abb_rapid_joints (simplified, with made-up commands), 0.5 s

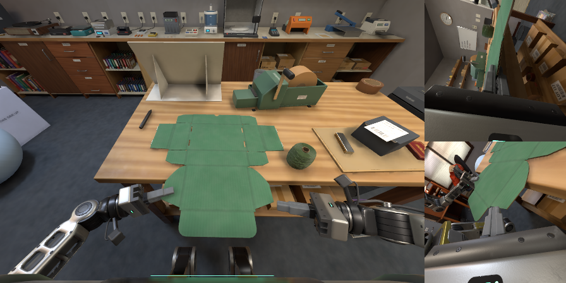R joints 54 92 -113 124 5 34 -115, 242 -191 30, 26 91 -31, 74 -40 -54, 0. L joints -29 35 -3 113 121 -55 -10, 289 129 11, 33 -94 -7, -3 7 -100, 2. Torso joints 389. Base. Head 0 49. Camera 118 0 439, 66 0 -75, 0 -100 0
T_ROB_R: MoveAbsJ [54.2,91.6,-112.7,124.3,5.5,33.6,-115.1], v10, fine, tool0;
T_ROB_R: g_MoveTo 0.0;
T_ROB_L: MoveAbsJ [-29.0,35.1,-3.2,113.2,121.4,-54.8,-10.3], v10, fine, tool0;
T_ROB_L: g_MoveTo 2.1;
Set_torso [388.7];
Set_base [0.0,0.0,0.0];
Set_head [0.0,48.7];

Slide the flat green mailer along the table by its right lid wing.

T_ROB_L: MoveAbsJ [-39.7,36.2,7.0,113.3,127.7,-61.6,-16.6], v150, fine, tool0;
T_ROB_L: g_MoveTo 0.0;
Set_head [-0.1,48.6];
